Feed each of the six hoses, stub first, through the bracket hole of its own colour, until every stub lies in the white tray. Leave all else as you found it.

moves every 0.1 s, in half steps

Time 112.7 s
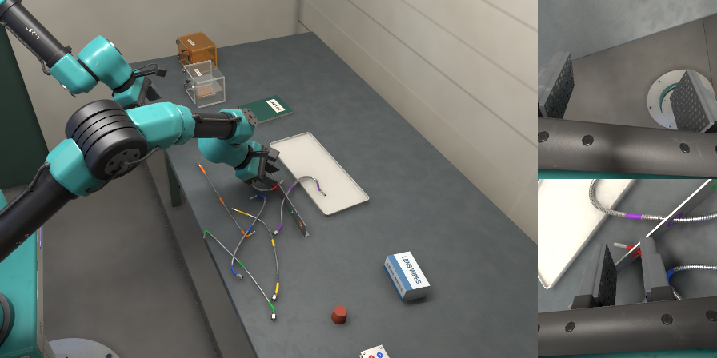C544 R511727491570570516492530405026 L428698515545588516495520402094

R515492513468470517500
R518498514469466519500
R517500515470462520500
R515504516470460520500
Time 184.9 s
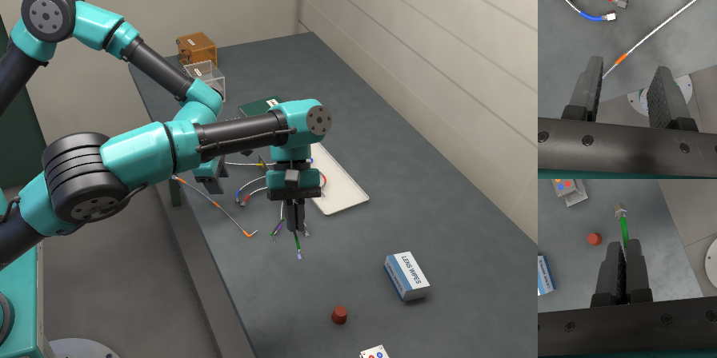C544 R519681403510577437401500484004 L476720473527596508488512401044

L500488513489448486500
L498488514488448484500
L497488512488450484500
L499492508491466489500
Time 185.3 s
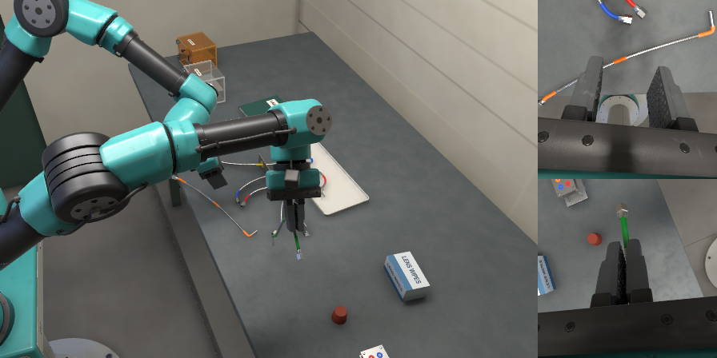C544 R519681403510577437401500484004 L475717476534593512527502404044

hold
L498500501500498500500
hold
hold
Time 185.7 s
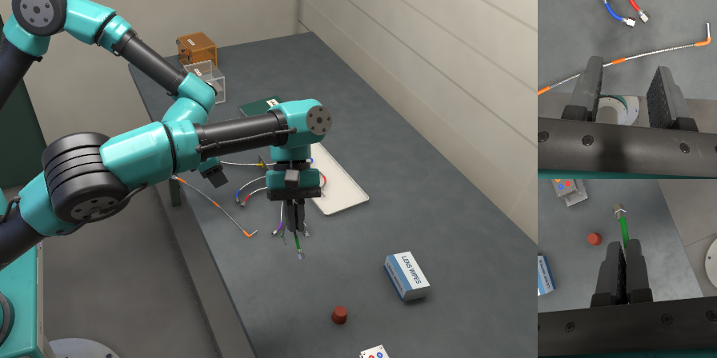C544 R519681403510577437401500484004 L475717476535593512533500405044

hold
hold
hold
hold
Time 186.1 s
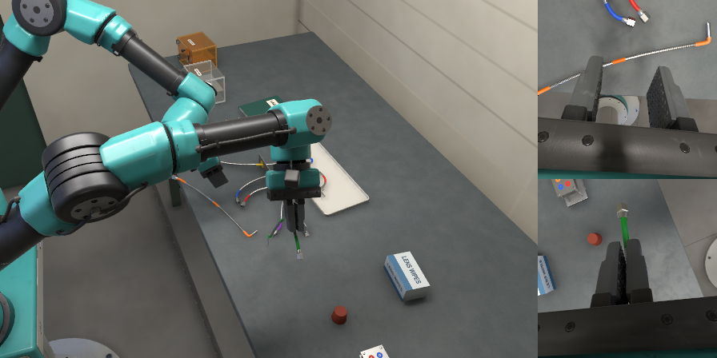C544 R519681403510577437401500484004 L475717476535593512533500405044

hold
hold
hold
hold
